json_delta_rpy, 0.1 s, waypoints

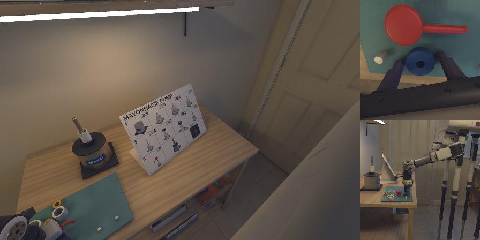R 528 220 24, 0 0 -100, 29 -96 -1, 69. Base. Camera 239 -49 637, 62 -44 -65, -58 -82 0

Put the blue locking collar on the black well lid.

{"arm": {"position": {"x": -0.4, "y": -0.4, "z": 0.0}, "rotation": {"roll": -0.3, "pitch": -0.5, "yaw": -0.4}, "grip": 0.35}, "base": {"forward": 0.2, "left": -0.4, "turn_left": 0.0}}
